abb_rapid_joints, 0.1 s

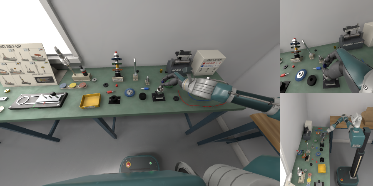R joints 101 80 -117 129 34 -28 118, 505 -165 157, 25 71 -66, 95 -33 1, 8, tips 15 35 124, 24 56 125, 6 58 125, -10 40 62, -21 39 56. Torso joints 699. Base. Camera 127 -9 563, 60 -3 -80, -5 -100 0
MoveAbsJ [101.2,80.0,-117.4,128.8,33.8,-28.1,118.2], vmax, fine, tool0;
g_MoveTo 7.6;
Set_thumb [14.9,34.6,123.9];
Set_index [23.7,56.1,125.4];
Set_middle [5.7,58.3,124.8];
Set_ring [-9.9,40.0,62.2];
Set_little [-20.7,39.3,56.2];
Set_torso [699.5];
Set_base [0.0,0.0,0.0];

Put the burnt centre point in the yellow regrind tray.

MoveAbsJ [104.4,77.0,-116.3,130.7,37.4,-32.8,112.2], vmax, fine, tool0;
g_MoveTo 0.0;
Set_thumb [17.3,50.6,118.6];
Set_index [22.1,47.7,122.4];
Set_middle [5.4,51.2,121.6];
Set_ring [-9.9,40.0,59.2];
Set_little [-20.4,39.3,55.0];
